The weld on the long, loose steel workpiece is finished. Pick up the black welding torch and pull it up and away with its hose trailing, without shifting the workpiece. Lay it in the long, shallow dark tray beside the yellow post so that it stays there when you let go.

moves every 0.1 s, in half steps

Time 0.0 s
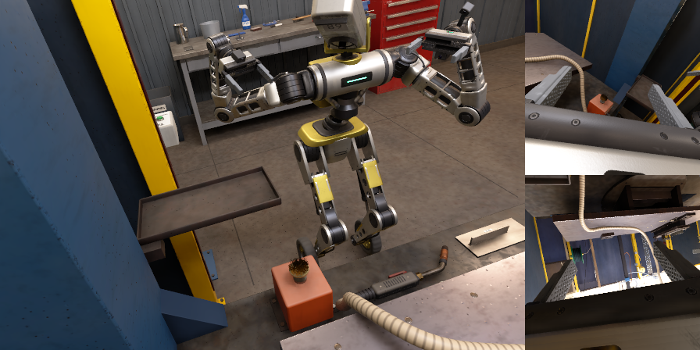C533 R479582496553550431579501561110e442622560 L599571477428507431430488571110e660636515

hold
hold
R501498497
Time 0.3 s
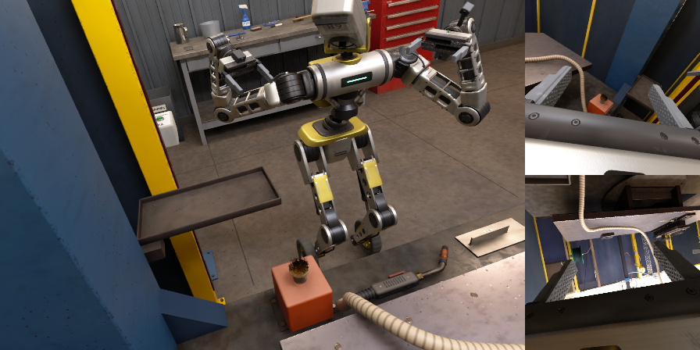C533 R479582496553550431579501561110e442622560 L599571477428507431430488571110e660636515

R498496492501500502500
R499492487
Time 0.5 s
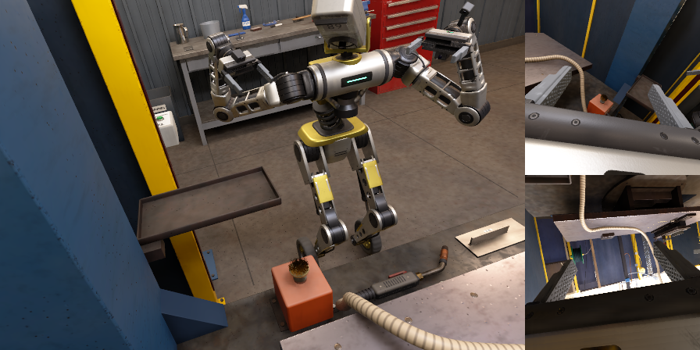C533 R479581495552550431579502561110e441621559 L599571477428507431430488571110e660636515

R499490483502500504500
R499488478504500505500e483474477
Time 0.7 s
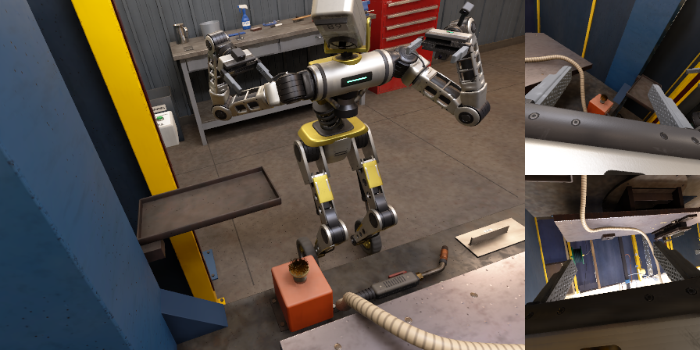C533 R479580493551552432579502561110e440618558 L599571477428507431430488571110e660636515

R500486471504500505500e480472472
R503484463504498505500e479466465
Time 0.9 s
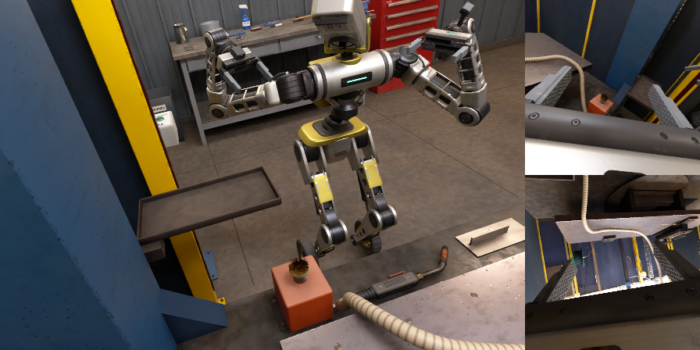C533 R479579490551554433579503562110e438615555 L599571477428507431430488571110e660636515

R505482458504498505500e480462461
R507482453504498505500e481460454
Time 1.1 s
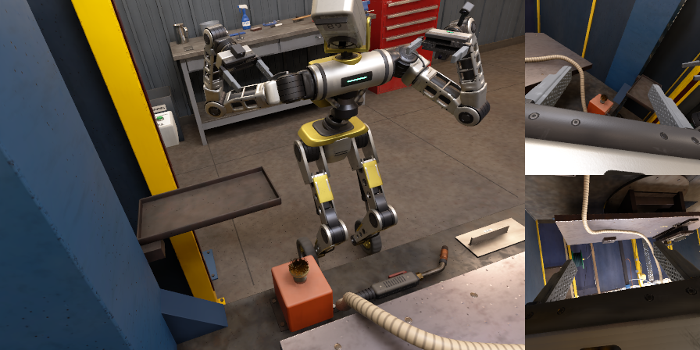C533 R480577485550556435578503563110e436611550 L599571477428507431430488571110e660636515

R511482448504498505500e482460447
R517482441506498504500e483460440
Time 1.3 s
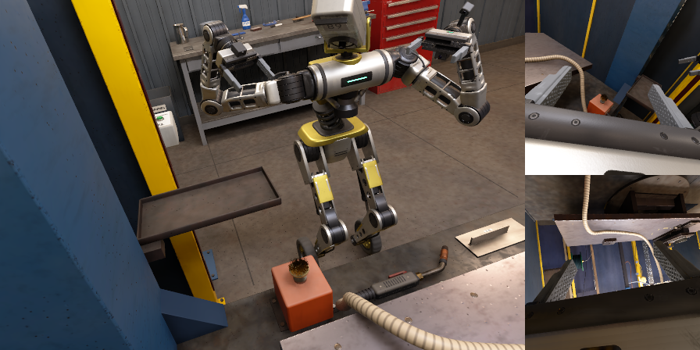C533 R481574479550558436577503563110e433606544 L599571477428507431430488571110e660636515

R521486435508498503500
R526490428507496501500
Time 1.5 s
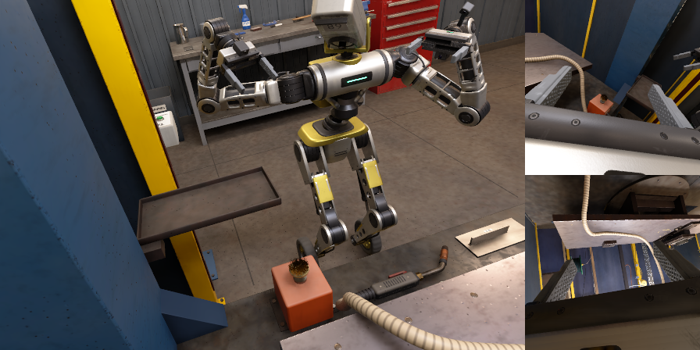C533 R484573471550561439577501564110e432601537 L599571477428507430430488571110e660636515

R533494423507494501500
R542500419509494500500
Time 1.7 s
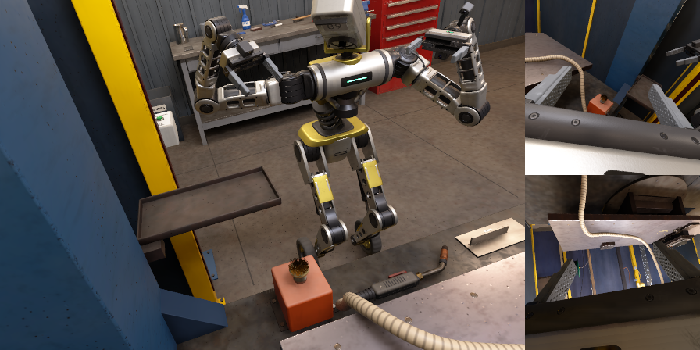C533 R488573462552563442575500566110e432598528 L599571477428507430430488571110e660636515

R549508415512496497500
R555518415513496494500
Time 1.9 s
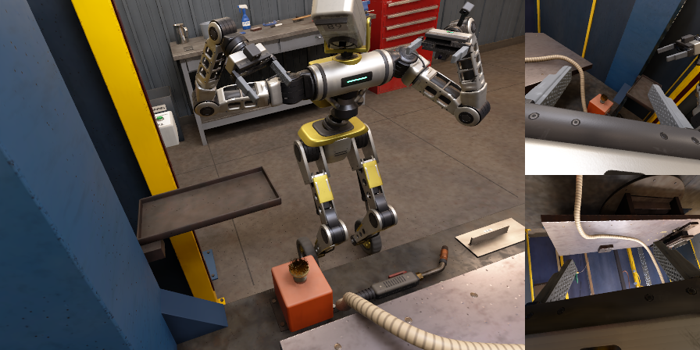C533 R493574453554565447574495568110e433595517 L599571477428507430430488571110e660636515

R561528414513494494500
R569538412514494493500e529510402
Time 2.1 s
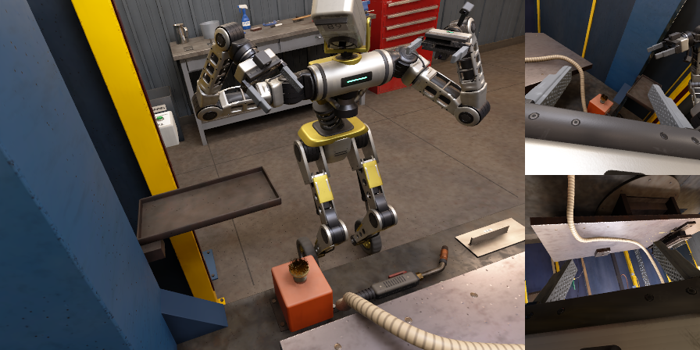C533 R501577443556567452572489569110e435595506 L599571477428507430430488571110e660636515

R575548414517496490500e538522403
R580560421521498488500e549532411
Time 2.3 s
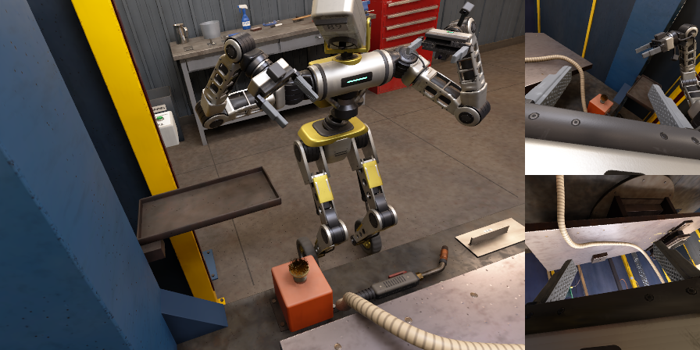C533 R509583433560568458570481569110e440597495 L599571477428507430430488571110e660636515

R584570425521498488500e554544417
R582582424522504490500e561556423
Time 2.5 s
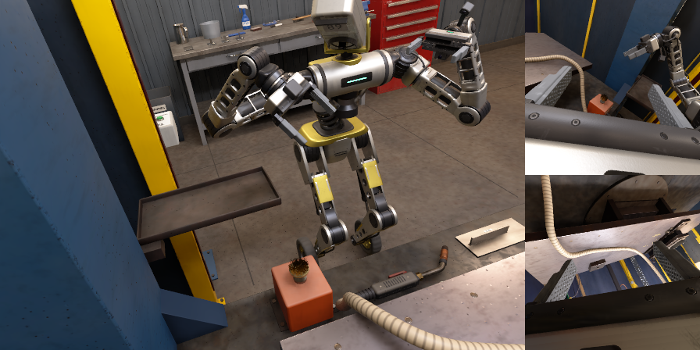C533 R519592425563569464569472567110e446602485 L599571477428507431430488571110e660636515

R564592415523518492500e564562435
R543598407522532496500e569570446
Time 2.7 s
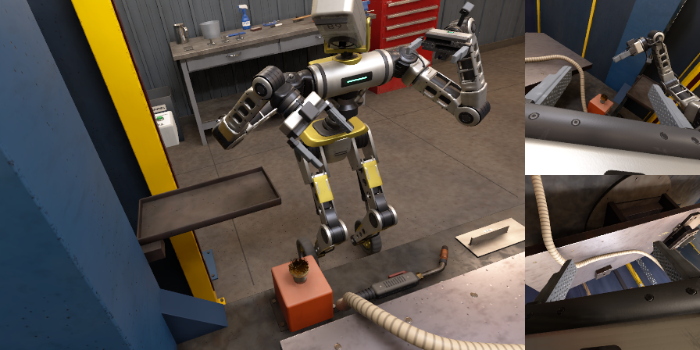C533 R525602415562570465573464558110e453609478 L599571477428507430430488571110e660636515

R528600408523542498500e574574455
R523588421525548493500e574572465
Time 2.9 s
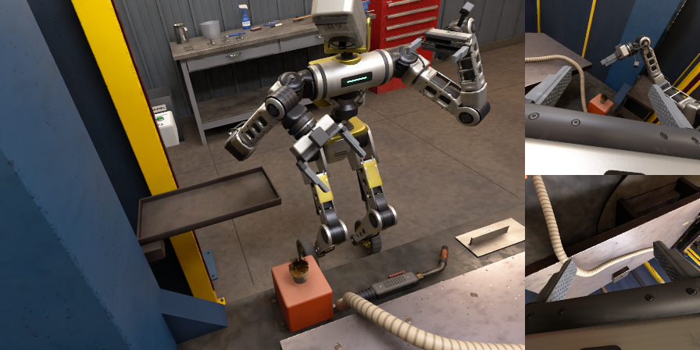C533 R528614406557573463581458542110e462617472 L599571477428507430430488571110e660636515

R524568438531550481500e577568475
R526558452538550473500e577562482
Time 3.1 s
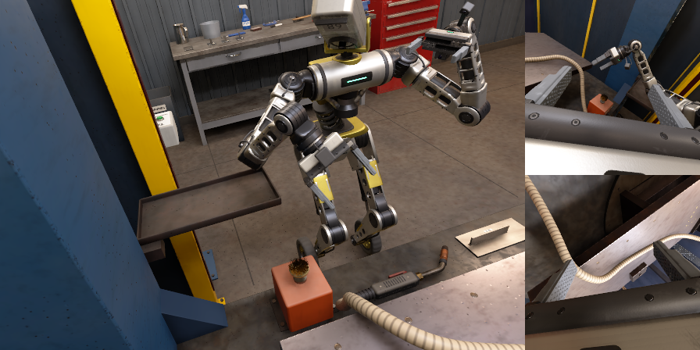C533 R530619401556573461583450526110e470625469 L599571477428507431430488571110e660636515

R530564464544550471500e579560490
R530574475546548472500e578558497
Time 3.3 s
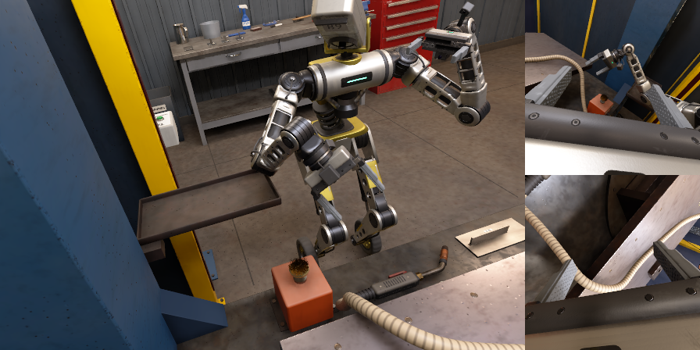C533 R534626397557573463579438501110e479631468 L599571477428507431430488571110e660636515

R530582484548544475500e575554505
R531588495550542479500e573548510
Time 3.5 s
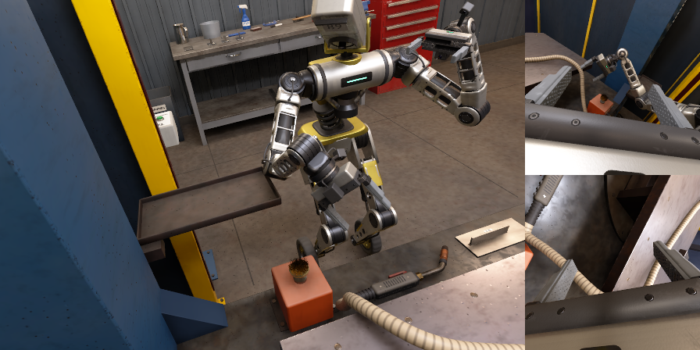C533 R538638394559574469568433470110e488637468 L599571477428507431430488571110e660636515

R534592506551538481500e571544515
R538596515551536483500e568544519
